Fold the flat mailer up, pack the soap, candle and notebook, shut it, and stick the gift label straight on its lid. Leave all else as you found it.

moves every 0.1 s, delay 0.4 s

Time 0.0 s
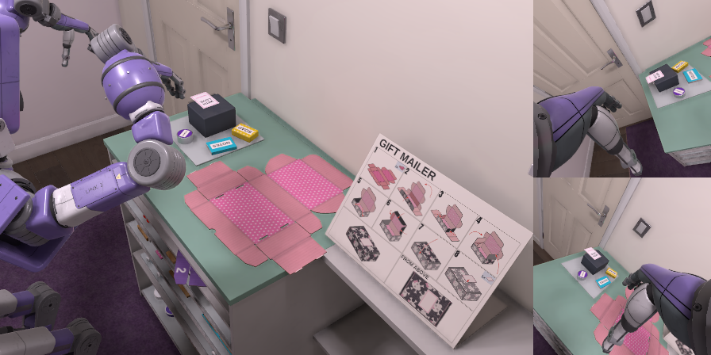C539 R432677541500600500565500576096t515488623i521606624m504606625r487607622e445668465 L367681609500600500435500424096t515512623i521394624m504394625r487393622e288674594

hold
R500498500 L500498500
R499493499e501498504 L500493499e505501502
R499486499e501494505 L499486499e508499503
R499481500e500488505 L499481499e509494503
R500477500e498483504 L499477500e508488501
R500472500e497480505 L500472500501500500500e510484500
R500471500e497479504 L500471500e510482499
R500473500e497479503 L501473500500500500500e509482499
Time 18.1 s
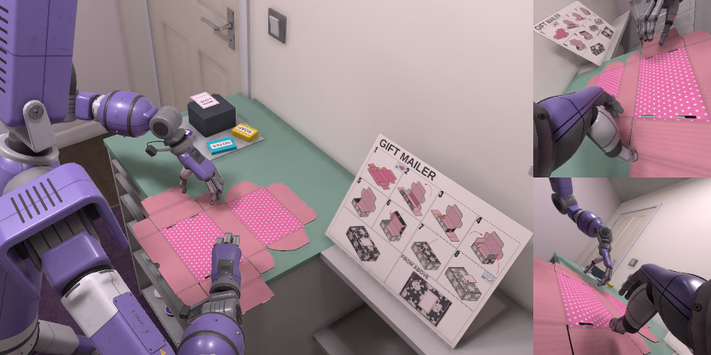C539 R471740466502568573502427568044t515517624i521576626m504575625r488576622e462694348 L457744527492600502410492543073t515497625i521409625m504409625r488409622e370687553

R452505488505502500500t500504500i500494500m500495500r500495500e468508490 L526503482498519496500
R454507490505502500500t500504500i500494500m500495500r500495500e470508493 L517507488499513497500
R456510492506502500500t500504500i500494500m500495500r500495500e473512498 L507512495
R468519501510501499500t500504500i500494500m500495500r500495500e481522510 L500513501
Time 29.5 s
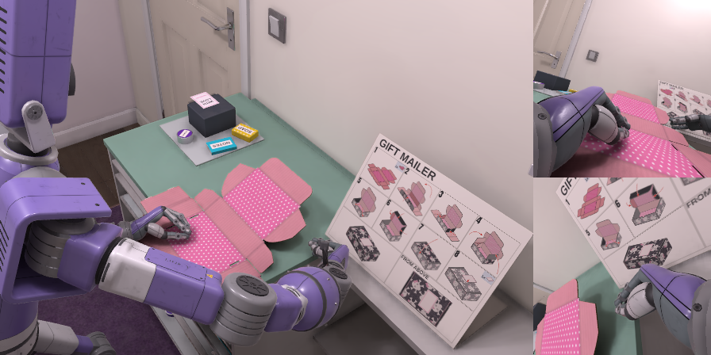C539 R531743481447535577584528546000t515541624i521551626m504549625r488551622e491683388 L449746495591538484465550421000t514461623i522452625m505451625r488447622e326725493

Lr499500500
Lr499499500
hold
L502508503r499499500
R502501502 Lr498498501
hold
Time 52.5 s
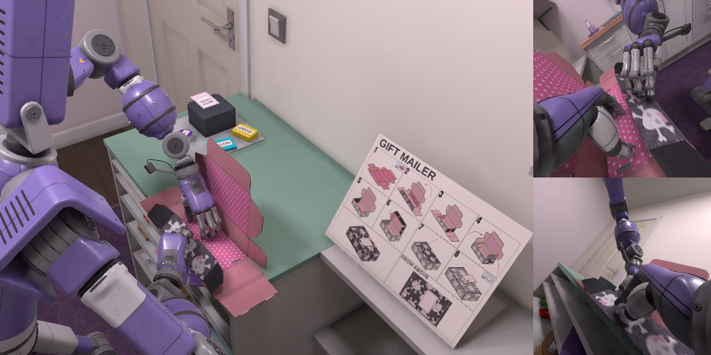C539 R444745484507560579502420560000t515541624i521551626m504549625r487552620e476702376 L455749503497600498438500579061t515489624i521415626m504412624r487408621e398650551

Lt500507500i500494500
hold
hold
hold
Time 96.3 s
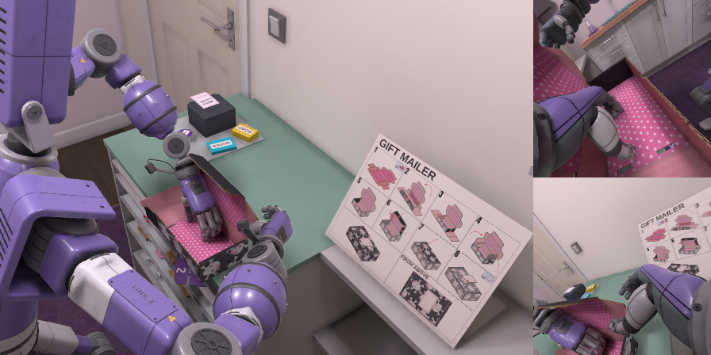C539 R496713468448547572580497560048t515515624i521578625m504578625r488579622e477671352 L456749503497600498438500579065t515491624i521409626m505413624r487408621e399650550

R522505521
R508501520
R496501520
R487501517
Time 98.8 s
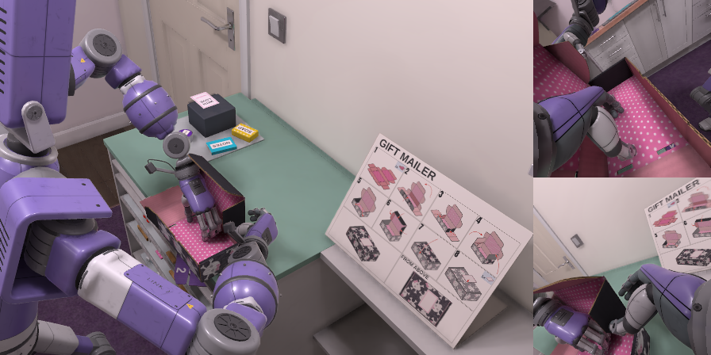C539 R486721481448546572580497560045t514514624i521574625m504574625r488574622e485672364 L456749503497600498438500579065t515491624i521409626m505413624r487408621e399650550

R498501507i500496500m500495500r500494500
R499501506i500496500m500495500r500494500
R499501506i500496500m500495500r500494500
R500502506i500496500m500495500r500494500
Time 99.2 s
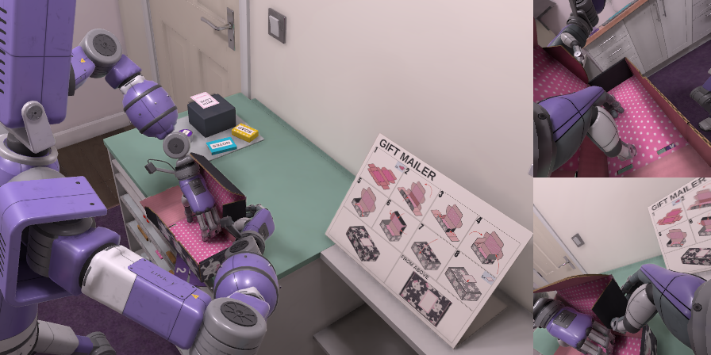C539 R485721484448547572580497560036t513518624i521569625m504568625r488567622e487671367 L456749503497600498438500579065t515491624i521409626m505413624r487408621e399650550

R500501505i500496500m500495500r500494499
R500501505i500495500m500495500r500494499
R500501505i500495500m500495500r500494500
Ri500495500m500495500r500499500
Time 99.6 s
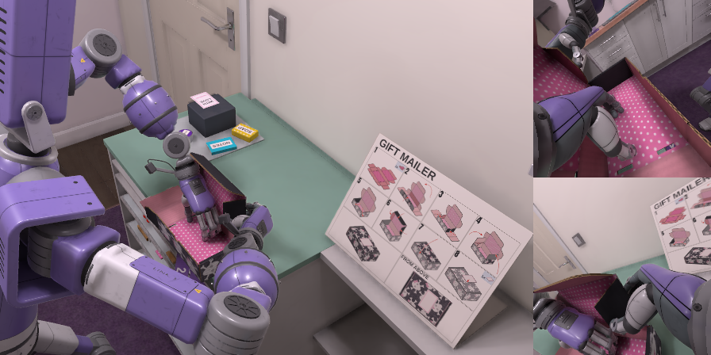C539 R484721486448547572580497560033t514515624i521564625m504562625r488559622e488671369 L456749503497600498438500579065t515491624i521409626m505413624r487408621e399650550

R500502503i500495500m500494500r500501500
Ri500495500m500497500
Ri500495500m500500499
Rt501508500i500498500m500498499r500499500
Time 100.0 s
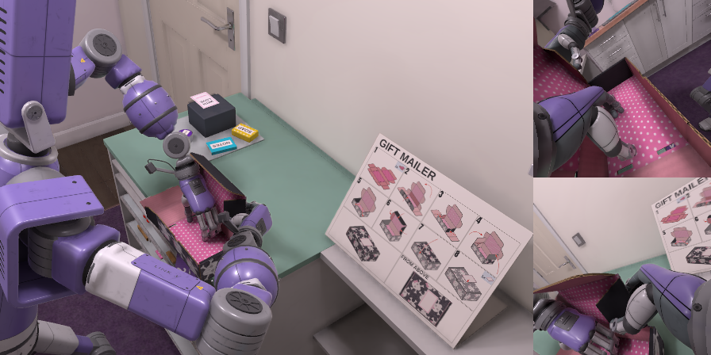C539 R484721487449547572580496560027t514515624i521558625m504555626r487553622e489670371 L456749503497600498438500579065t515491624i521409626m505413624r487408621e399650550

Rt502518498i500494497m500495498r500498499
Rt502527495i499489495m500492497r501497499
Rt502527493i499486493m501491495r501496499
Rt501517495i499487494m501491495
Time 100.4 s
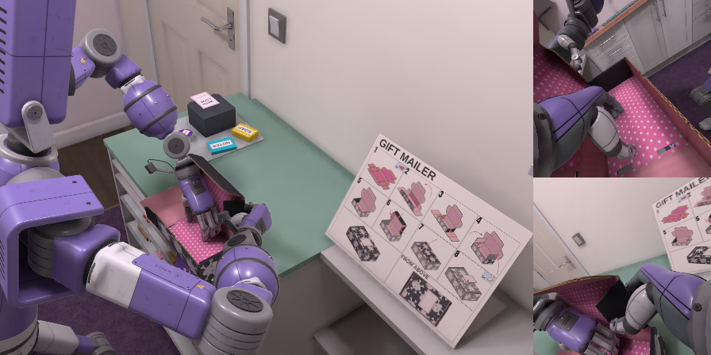C539 R484721487449547572580496560025t514514624i521554626m504554626r487555622e489670371 L456749503497600498438500579065t515491624i521409626m505413624r487408621e399650550

Rt501514496i499484494m501487495r500498499
Rt501515496
Ri499484493r500499499
Ri499484493m500488494
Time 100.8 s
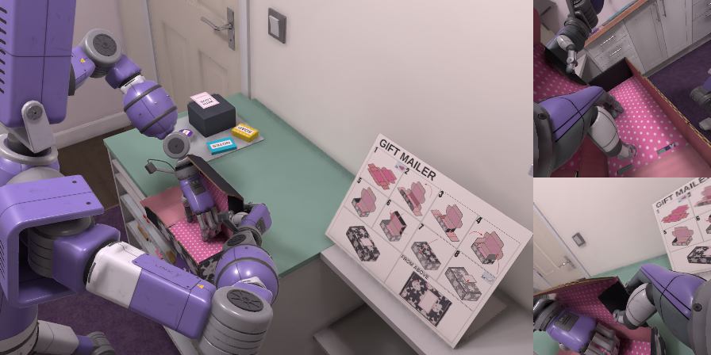C539 R483721488449547572580497560003t516532622i520550624m504550624r488551621e489671371 L456749503497600498438500579065t515491624i521409626m505413624r487408621e399650550

R500501500t500513496i499489495m500491495
R501501497t500505499i501496499m500497499
R502501494t500500499i501501500m500501500r500501500
R506501487t500499500i501501500m501501500r500502500
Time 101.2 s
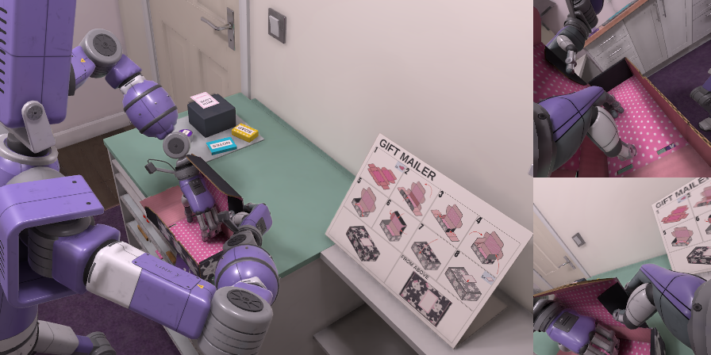C539 R484721488449547572580496559003t515531623i520548624m505548626r488550620e489670371 L456749503497600498438500579065t515491624i521409626m505413624r487408621e399649550

R510499482t500497500i500504501m500501499r500503500
R513498474t500498500i500502500m500501499r500503500
R515497470500499500500t500495500i500503499m500505498r500508500
R510500472499496495500t500490500i501517497m500514498r500511501
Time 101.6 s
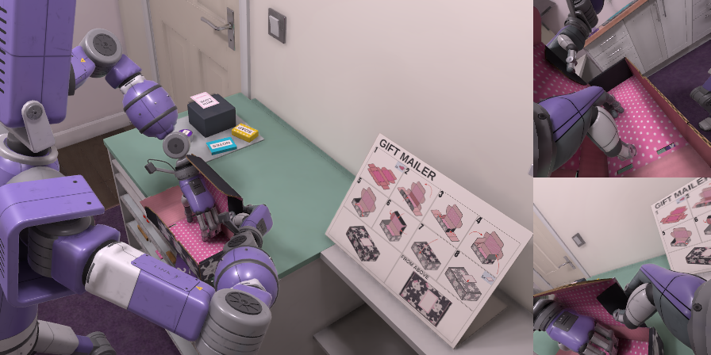C539 R485721485449547572580496560007t515529623i520551626m505551627r488551620e488671369 L456749503497600498438500579065t515490624i521409626m505412624r487408621e399649550

R504502479499492489500t500485501i501525495m500525500r500516501 L497513502
R500502486499490485500t500487501i501523499m500517500r500518501 L497508500
R498504488499489485500t500493501i500512501m499512500r499514501 L497501498
R496503489499489485500t500499500i500502502 L497495496
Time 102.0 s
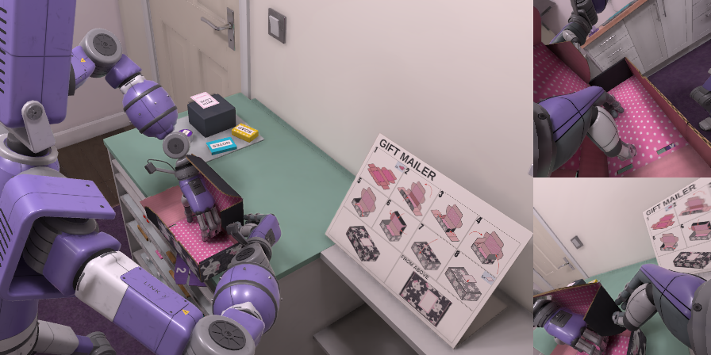C539 R489720474448548571579495561018t515524623i520555625m505557625r488559620e480675357 L456749503497600498438500579065t515491624i521409626m505413624r487408621e399649550

R494503488499488485500t500503500 L496489497
R494503488499488485500t500504500r500501500 L490487508497498501500t501502500i500499500
R494504489499489485500 L481489522494496501500e460509518
R494504490499490486500 L472492535491495502500e438523524
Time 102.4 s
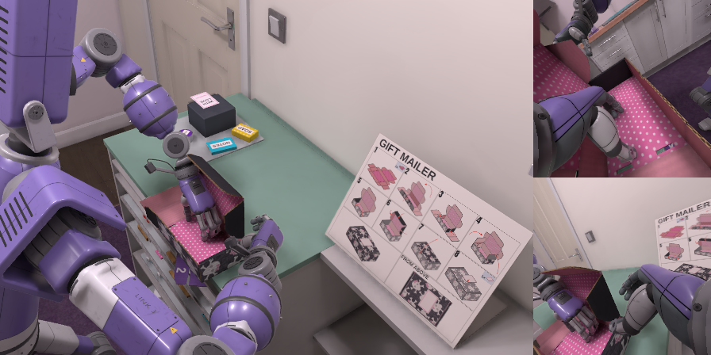C539 R489721469450560562566480572051t515512624i521578625m504577626r487577622e475678353 L455748502496600497438500579072t514496625i521409626m504409625r487408621e398648550

R494503490499489486500t500501500 L467493542490494502500t500501500e430531520
R495503489499489486500 L465495543489492503500e431527513
R495504489499489486500 L467496537488491503500e445520505
R494505489499490486500 L469498527486491503500e457514501
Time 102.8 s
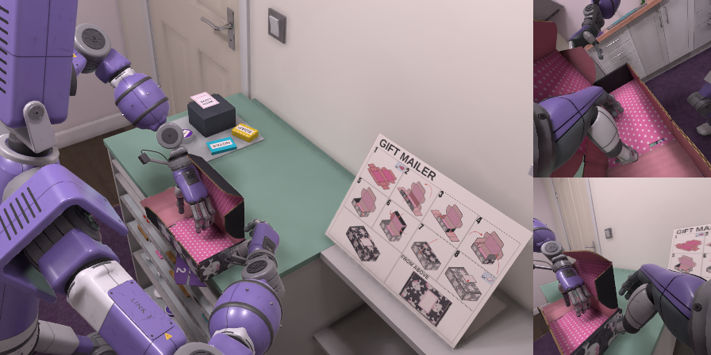C539 R486723464454571554549469582047t515516624i521577625m504577626r487577622e474678351 L448743509495599490435504576074t515498625i521408626m504408625r487408621e384651556

R494503491499490486500 L472497521484490503500
R491503493499489486500 L472499518483489504500
R488502497499489486500 L472499516483489504500
R485502499499489486500 L471500513483489504500
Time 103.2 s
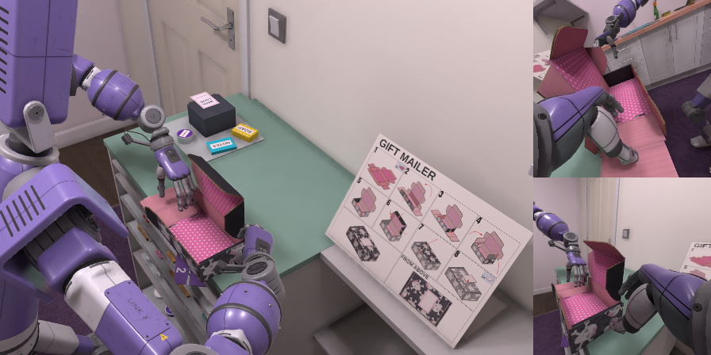C539 R485725459462580547529462588047t515516624i521577625m504578626r487578622e472676349 L435741524494596473426514566075t515498625i521408626m504408625r487408621e360659559

R483501502499490486500 L472500508483489503500
R482501503499490486500 L472502498483489503500
R482502503499489485500 L472504490483489504500
R482502502499489486500 L472504486483489504500
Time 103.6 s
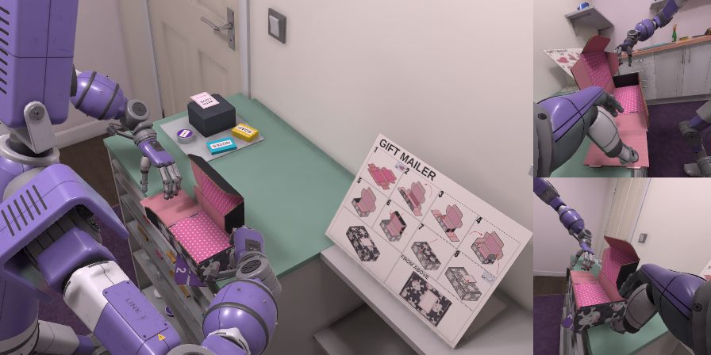C539 R480726457473587541507459591047t515516624i521577625m504578626r487578622e472675348 L423740529496586450416524549075t515498625i521408626m504408625r487408621e348664558

R482501503499490486500 L473504485484489504500
R481502506498491487500e505501507 L473505482484489504500
R480503510497492488500 L475506477484490503500
R478504522494496491500 L478508467484490503500
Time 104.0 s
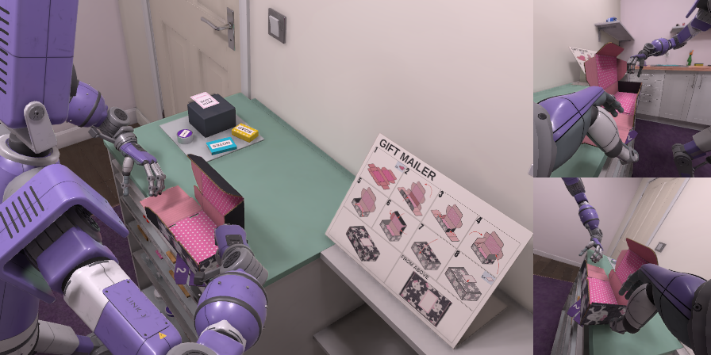C539 R474726458486592537485461591047t515516624i521577625m504578626r487578622e473674348 L412740526502572430409530528075t515498625i521408626m504408625r487408621e338666555

R476505533492500494500 L483510458485490503500
R477504541491504495500 L499510459489493502500
R478504540491505496500 L518509470494496501500
R484503530494504497500 L522507482497498501500
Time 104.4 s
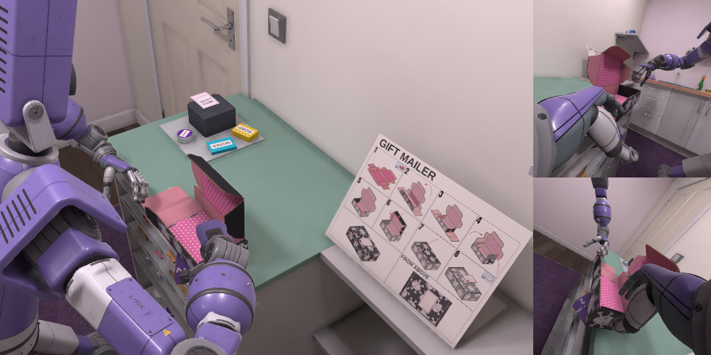C539 R466728462497595531469469590047t515516624i521577625m504578626r487578622e475678353 L402742516511555417405530508075t515498625i521408626m504408625r487408621e332667552

R493501516497502498500 L513503492
R497500505 L504501497
hold
hold
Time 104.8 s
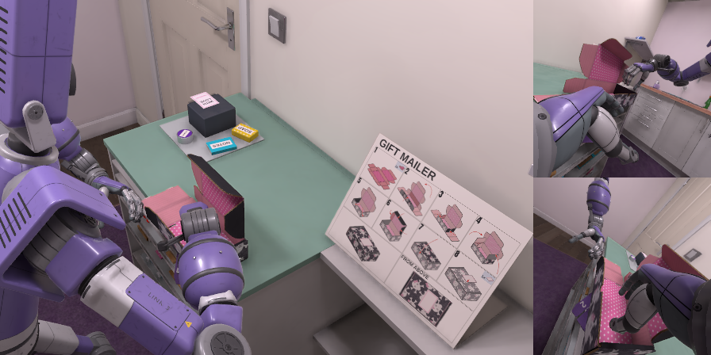C539 R457729477504598520473482594047t515516624i521577625m504578626r487578622e480694373 L406745503516545412404528497075t515498625i521408626m504408625r487408621e335672553

hold
hold
hold
R500500499
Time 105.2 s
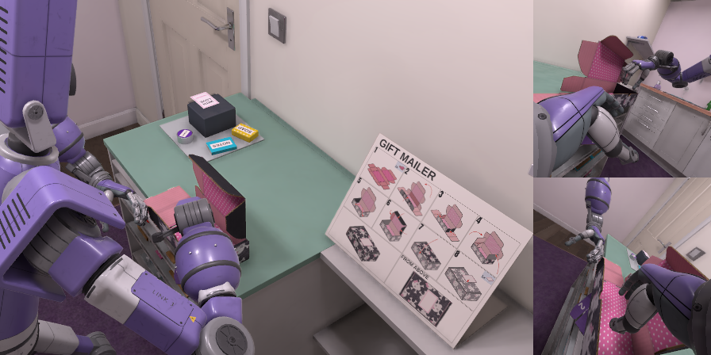C539 R456729478505598519473483595047t515516624i521577625m504578626r487578622e481695375 L407745502516545412404527497075t515498625i521408626m504408625r487408621e336673553

hold
R499500499
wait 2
R503510505496503499500 L501500499t500499500i500501500m500502500r500503500
R505520510492505498500 L502500498t500494500i500507500m500507500r500508500
R506526513490505498500 L502500498t500489500i500511500m500512500r500513500
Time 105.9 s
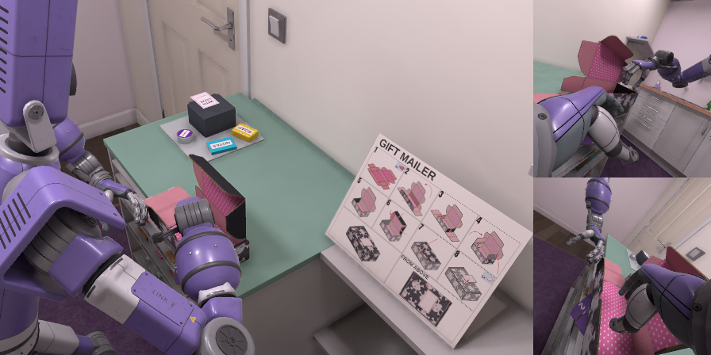C539 R456729478505598519473483595047t515516624i521577625m504578626r487578622e481695375 L407745502516545412404527497075t515498625i521408626m504408625r487408621e336673553

R507525512491504499500 Lt500489500i500511500m500511500r500507500
R510525510492503500500 Lt500491500i500504500m500505500r500505500
R510525508493503501500 Lt500497500i500504500m500503500r500503500
R507521505 Lt500502500i500501500m500501500
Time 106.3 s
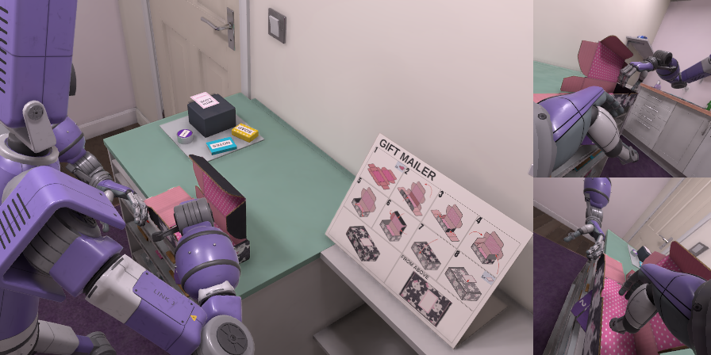C539 R458735480507599512477490597047t515516624i521577625m504578626r487578622e480699381 L407745502516545412404527497068t515495625i521412626m504412625r488413621e336673553

R502518502 Lt500496499i500505499m500503499
R500514499 Lt500499500i500501500m500501500
R500511498 Lt500494500i500503500m500502500
R501510497 Lt499500500i500499500m500499500
